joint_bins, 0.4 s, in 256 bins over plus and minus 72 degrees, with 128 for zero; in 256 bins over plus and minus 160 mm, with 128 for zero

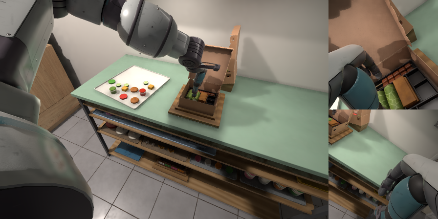R joints 149 81 -97 141 -96 70 -138, 522 -249 292, 0 0 -100, 93 38 1, 22, tips 21 36 153, 30 80 154, 6 79 154. L joints -27 124 40 109 58 -51 86, 777 362 97, 0 -2 -100, -95 -32 0, 51, tips 21 -9 153, 21 -107 155, 9 -54 93. Torso joints 366. Base. Head 44 44. Camera 216 57 540, 52 50 -69, 69 -72 0

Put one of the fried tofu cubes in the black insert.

128 128 128 128 128 128 128 48 128 128 128 128 128 128 128 128 128 141 113 122 139 125 123 117 79 128 119 128 128 136 128 128 128 128 128 128 128 128 128 128
